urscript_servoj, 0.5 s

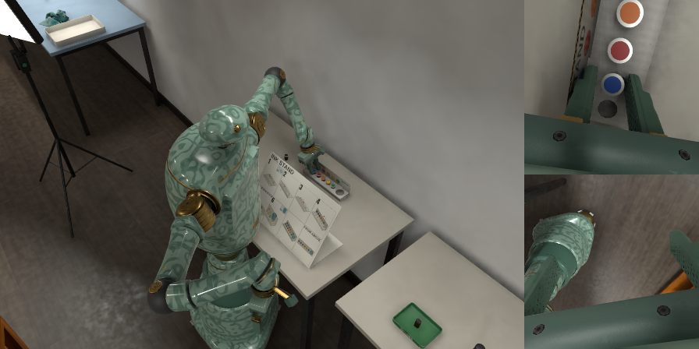R joints 117 84 -89 110 158 -144 85, 352 -448 371, 0 0 -100, 0 -100 0, 110. L joints 23 101 -76 116 57 -24 17, 255 499 37, 29 -3 -96, -52 -84 -14, 29. Torso joints 415. Base. Camera 601 -1051 1541, -27 67 -70, 94 34 -3
servoj([2.0368, 1.4579, -1.5582, 1.9126, 2.7586, -2.5215, 1.4904]) # right
rq_move(0) # right
servoj([0.4069, 1.7601, -1.3301, 2.0254, 1.0000, -0.4154, 0.3012]) # left
rq_move(188) # left
set_torso([0.415])
set_base([0.000, 0.000, 0.0000])

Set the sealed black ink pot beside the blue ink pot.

servoj([2.0327, 1.4579, -1.5583, 1.9138, 2.7516, -2.5145, 1.4855]) # right
servoj([0.2982, 1.9728, -1.3092, 2.1297, 1.2923, -0.3764, 0.0459]) # left
set_torso([0.416])
set_base([0.000, 0.000, -0.0004])
